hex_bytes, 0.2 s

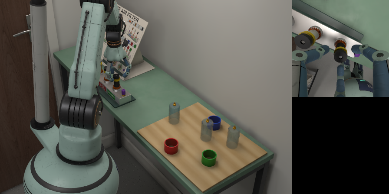R -140 1023 1568, 0 100 -1, 51 -1 -86, 55, tips 0 -35 146, 31 17 146, -30 18 146. Base. Camera 1991, -1 59 81, 100 1 0

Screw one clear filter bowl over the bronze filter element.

80882575F8008017AB9D9800800800800800800800800800800800800
